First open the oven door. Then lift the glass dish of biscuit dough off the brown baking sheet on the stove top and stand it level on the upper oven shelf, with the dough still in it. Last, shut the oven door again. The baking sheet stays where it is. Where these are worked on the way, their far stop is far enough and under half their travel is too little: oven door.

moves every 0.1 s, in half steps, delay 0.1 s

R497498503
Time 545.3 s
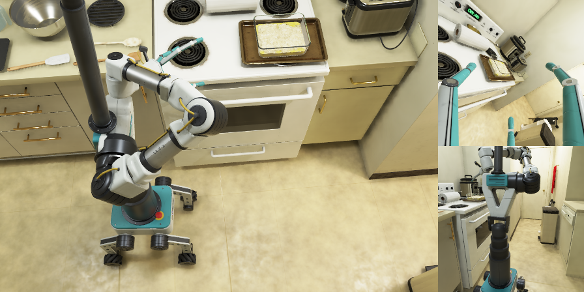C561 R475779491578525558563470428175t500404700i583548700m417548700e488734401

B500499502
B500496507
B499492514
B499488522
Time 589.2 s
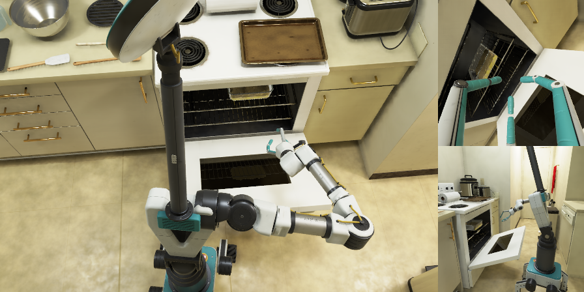C561 R566904477494562578504578438051t500468699i527516699m472516699e608834343

R560498359506490503500t500499500e386572300
R554508359508488506500e368570316
R548520361513484507500e356574344
R541530365517482509500
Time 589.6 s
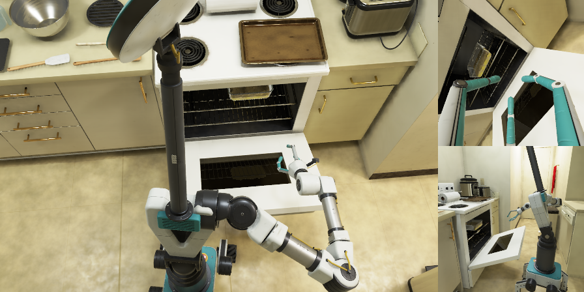C561 R576904455490562578505579438058t500465700i530518700m469517700e592847310

R534540367521480511500
R527548365524476513500
R523552363528474515500
R518558362528472515500
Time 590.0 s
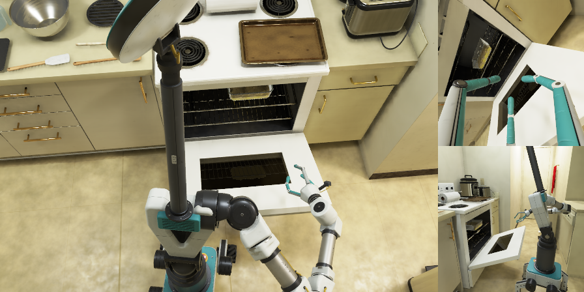C561 R582910433478554581506584446058t500465700i530518700m469517700e567861290

R518560362528474515500
R517562363528474515500
R514576374528474515500
R506594387529474514500
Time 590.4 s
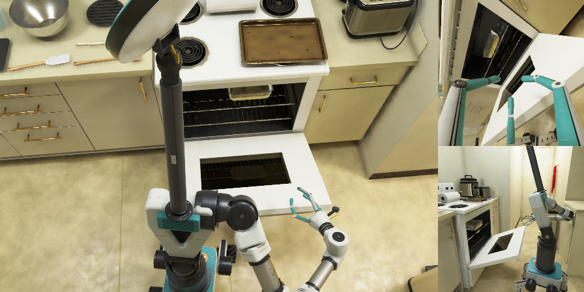C561 R585919411462539584505592460058t500465700i530518700m469517700e550873288

R497614412529476511500
R486630436527480508500
R477640464525484506500
R471646481523486504500
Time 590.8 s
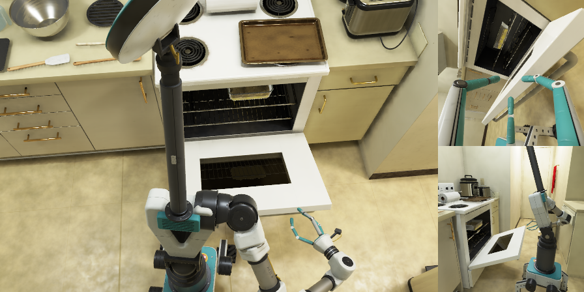C561 R584935395449521583502597476058t500465700i530518700m469517700e549883295

R469642493521488502500
R470632498520488501500
R475604499516492502500
R482574498511494500500
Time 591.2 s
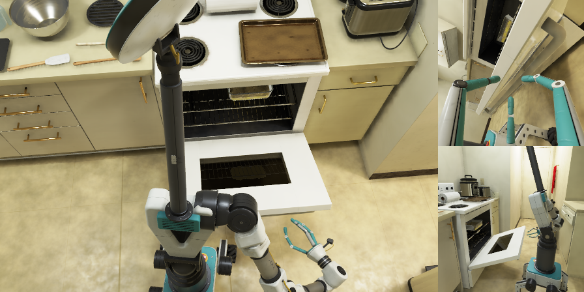C561 R580957393443508582500599490058t500465700i530518700m469517700e553896312

R489540497
hold
hold
hold
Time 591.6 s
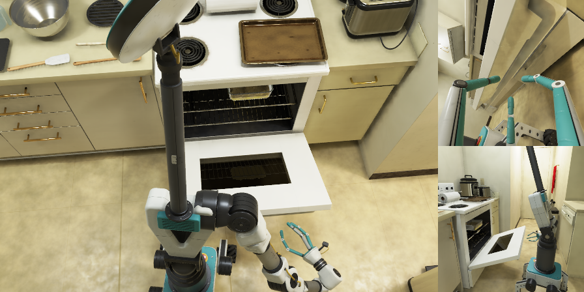C561 R577967393441504581500600495058t500465700i530518700m469517700e556901323

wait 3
R499498501
hold
R499500501
hold
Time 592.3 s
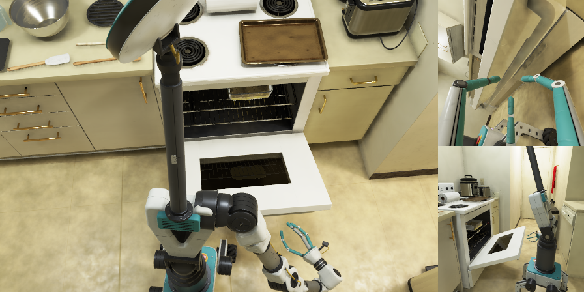C561 R577967393441504580500600495058t500465700i530518700m469517700e556901323

hold
hold
R491496508
R484496518
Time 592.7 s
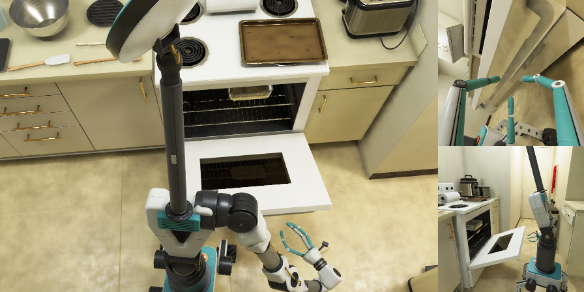C561 R577967393441504580500600495058t500465700i530518700m469517700e556901324

R469498537
R456498555
R447500569
R443498573
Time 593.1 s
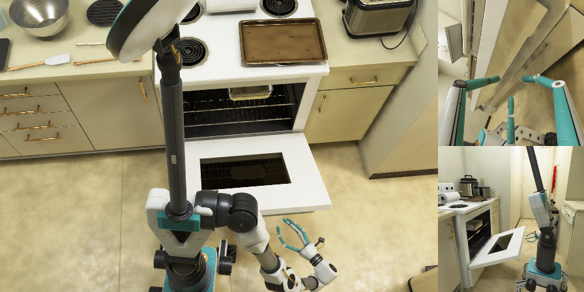C561 R571968401441504580500600495058t500465700i530518700m469517700e552902322

R447496569
R454494562
R463494548
R473494536
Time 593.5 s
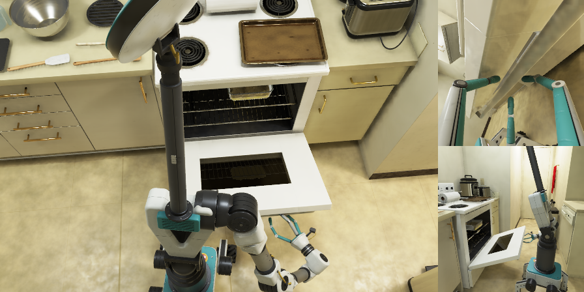C561 R564967411441504580500600495058t500465700i530518700m469517700e546904322

R482494522
hold
hold
Rt500498500
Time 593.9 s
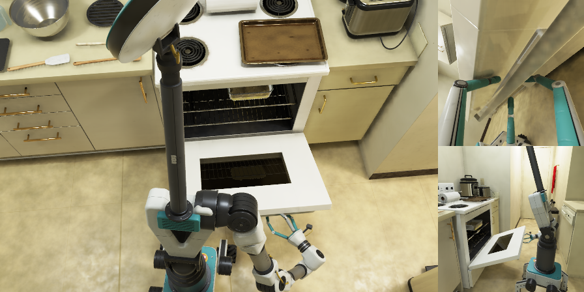C561 R562967413441504580500600495057t500466700i530518700m469517700e545905322

hold
Rt500497500
Rt500505500i495497500m506497500
Rt500511500i490494500m510494500
Rt500512500i490494500m511494500
Rt500512500i490494500m511494500
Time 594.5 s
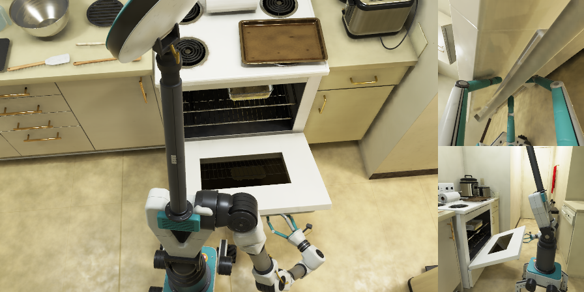C561 R561967414441504581500600496044t500472699i525515700m475514700e545905322

Rt500512500i489494500m511494500
Rt500504499i494496498m507496498
Rt500517493i478487490m523487490
Rt500502500i498499500m502499500
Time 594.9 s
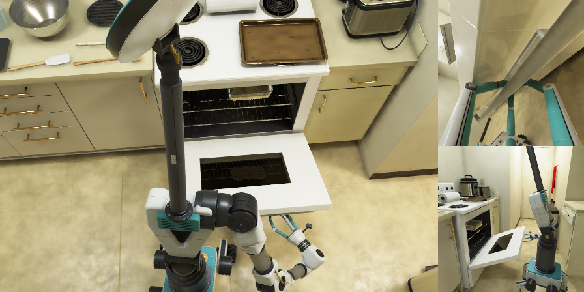C561 R561967414441504580500600495015t500486699i512507699m488507699e545905321

Rt500512497i487493496m513492495
Rt500525489i471484484m530482483
R499492499t500530484i464480477m536479476
R499484501497500500500t500521490i474486485m527484484
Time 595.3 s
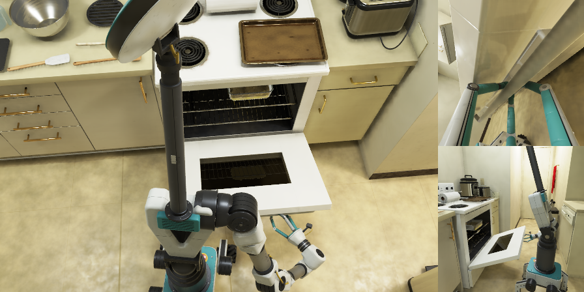C561 R561967414441504580500600495000t500493697i504501696m496503697e545905321

R498468507494500500500t500516494i479490490m521486489
R500444514492500500500t500514496i481491492m518487491
R499418528487500498500t500492504i504504503m492498503
R497392538482500498500i506505504m490500504e499464443
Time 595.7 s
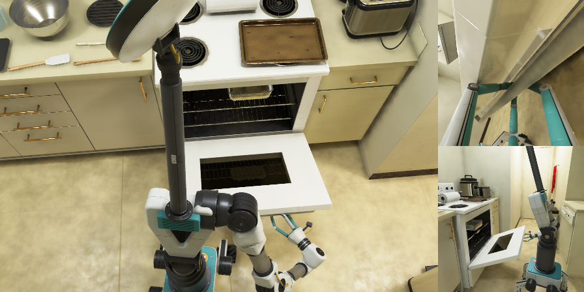C561 R561964415441507580501600492000t500495696i504501696m501509696e544903318

R496376551477500499500t500492503
R493368559475500499500t500494502i503502501m493497501
R492366568473500498500m494495501
R493366575473500498500m494493500
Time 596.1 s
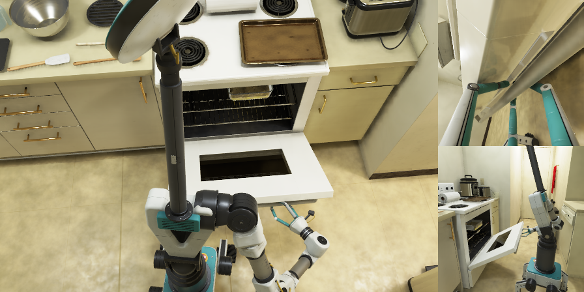C561 R561947422441516579502598481011t500489700i510506700m492510700e545897309

R492370582473500498500m495493500
R490374586475500499500m496492499
R490378592475500499500t500499500m497491499
R490382597475500499500t500501499
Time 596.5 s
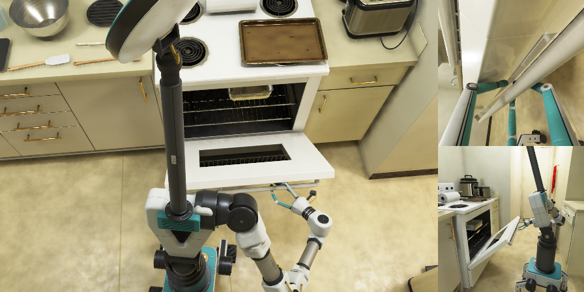C561 R560928435441529575503594466014t500486701i510506700m490510700e556889305

R488388604475500499500t500503499m497490499
R488392607475502499500m497489499
R488398613473502498500m497489499
R488404616473502498500m497489499
